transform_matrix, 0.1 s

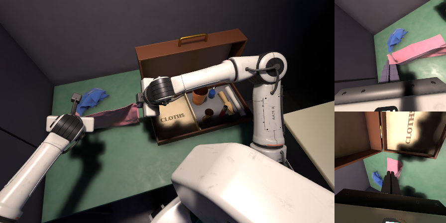R 519 -46 994, 53 11 -84, -79 44 -44, 2. L 604 200 995, 66 4 -75, -38 -84 -39, 2. Base. Camera 124 87 1584, 43 -30 -85, -57 -82 -1
right matrix: -0.319 -0.786 0.530 0.519 -0.892 0.438 0.114 -0.046 -0.322 -0.437 -0.840 0.994; gripper: 0.002
left matrix: 0.645 -0.380 0.663 0.604 -0.540 -0.841 0.043 0.200 0.541 -0.385 -0.747 0.995; gripper: 0.002
base: 0.000 0.000 0.000

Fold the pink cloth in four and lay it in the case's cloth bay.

right matrix: -0.324 -0.794 0.514 0.487 -0.893 0.436 0.109 -0.034 -0.311 -0.424 -0.851 0.961; gripper: 0.000
left matrix: 0.657 -0.423 0.624 0.572 -0.580 -0.812 0.061 0.210 0.481 -0.402 -0.779 0.962; gripper: 0.000
